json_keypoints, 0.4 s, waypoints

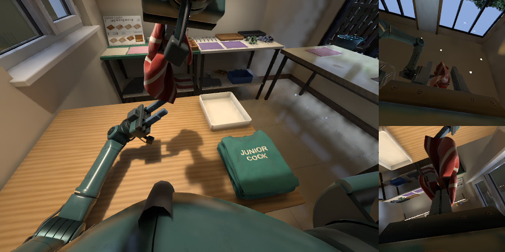R 446 -36 1247, 81 14 -56, -7 99 15, 2. L 468 11 1043, -1 -84 54, 100 -1 1, 47. Base. Head -10 46. Camera 109 -14 1316, 68 -12 -72, -17 -99 0
{"right": {"points": [348.1, -53.0, 1315.0, 446.6, -47.3, 1245.7, 445.1, -25.3, 1249.1]}, "left": {"points": [469.8, 111.9, 978.1, 501.6, 10.6, 1043.3, 435.0, 11.1, 1042.4]}, "base": [0.0, 0.0, 0.000], "head": [-0.173, 0.804]}

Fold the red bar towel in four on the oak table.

{"right": {"points": [348.0, -53.0, 1315.1, 446.4, -46.0, 1246.1, 445.1, -26.3, 1249.1]}, "left": {"points": [469.5, 90.9, 1001.6, 500.2, -10.4, 1066.4, 436.7, -9.9, 1066.1]}, "base": [0.0, -0.1, 0.000]}
